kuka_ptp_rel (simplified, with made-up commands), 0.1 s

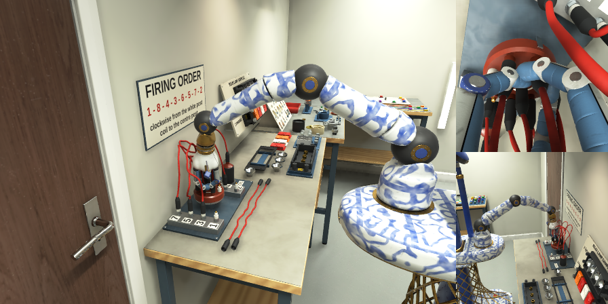R joints -8 54 0 66 -12 55 17, 677 40 120, 13 -16 -98, 99 -4 14, 13, tips 0 -8 140, 9 -13 137, 11 16 135. Torso joints 579. Base. Camera 271 894 623, 32 -87 -37, -94 -34 -3

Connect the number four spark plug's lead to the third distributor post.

PTP_REL {A1 0.01, A2 -0.04, A3 0.00, A4 0.06, A5 0.00, A6 -0.03, A7 -0.01}
GRIP(0.0)
SET_thumb({thumb_x 0.0, thumb_y -12.1, thumb_z 6.4})
SET_index({index_x 13.2, index_y 7.1, index_z 10.0})
SET_middle({middle_x -12.4, middle_y 7.7, middle_z 10.3})
